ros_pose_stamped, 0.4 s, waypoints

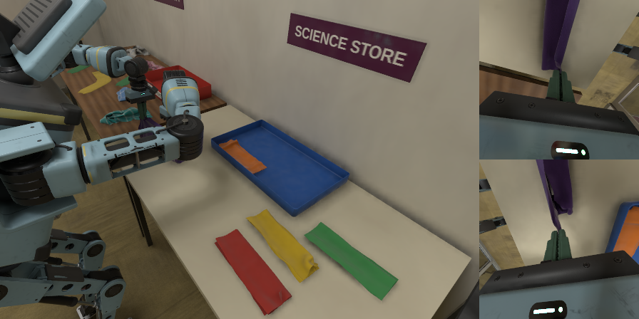R 515 -29 148, -9 0 -100, 99 10 -9, 2. L 487 213 130, -10 -5 -99, -99 -8 10, 2. Base. Camera 105 -842 714, 53 58 -62, 75 -66 2
right_pose: {position: {x: 0.5151, y: -0.0291, z: 0.1477}, orientation: {x: -0.670, y: -0.741, z: 0.032, w: 0.032}}
right_gripper: {position: 0.0017}
left_pose: {position: {x: 0.4872, y: 0.2134, z: 0.1305}, orientation: {x: 0.733, y: -0.678, z: -0.019, w: 0.050}}
left_gripper: {position: 0.0022}
base: {forward: 0.0000, left: 0.0000, turn_left: 0.000}

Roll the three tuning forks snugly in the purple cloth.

right_pose: {position: {x: 0.5478, y: -0.0260, z: 0.1393}, orientation: {x: -0.670, y: -0.741, z: 0.041, w: 0.036}}
right_gripper: {position: 0.0029}
left_pose: {position: {x: 0.5174, y: 0.2164, z: 0.1244}, orientation: {x: 0.735, y: -0.675, z: -0.029, w: 0.055}}
left_gripper: {position: 0.0028}
